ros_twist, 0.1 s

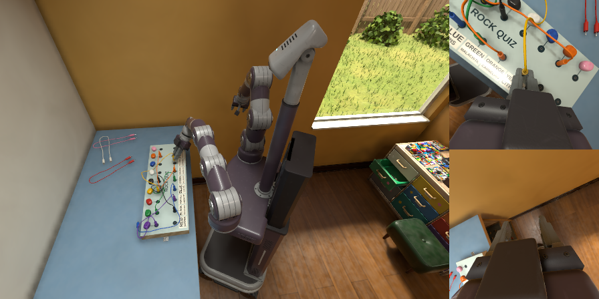R 234 -518 259, 26 -48 -84, -95 -28 -13, 60. L 482 -138 91, 29 49 -82, 86 -51 0, 11. Base. Camera -55 606 1043, 22 -68 -70, -94 -35 5

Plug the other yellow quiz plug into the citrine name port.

right_twist: {linear: {x: 0.000, y: 0.000, z: 0.000}, angular: {x: 0.00, y: 0.00, z: 0.00}}
right_gripper: {position: 0.060}
left_twist: {linear: {x: -0.007, y: -0.002, z: -0.027}, angular: {x: 0.00, y: 0.00, z: 0.00}}
left_gripper: {position: 0.000}
cmd_vel: {linear: {x: 0.000, y: 0.000}, angular: {z: 0.00}}
